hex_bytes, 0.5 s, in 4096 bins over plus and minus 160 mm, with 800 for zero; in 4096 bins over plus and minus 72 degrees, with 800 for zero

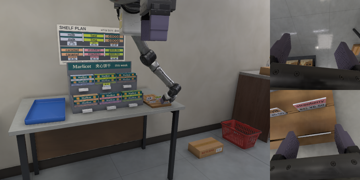R 281 485 1508, -27 76 59, 91 0 41, 76. L 42 -15 464, 0 100 0, -13 0 99, 94. Base. Camera 529, 1 25 97, 100 -3 0

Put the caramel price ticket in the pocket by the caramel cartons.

8018047FF7FC7F37FC69A800800800800800800000800800800
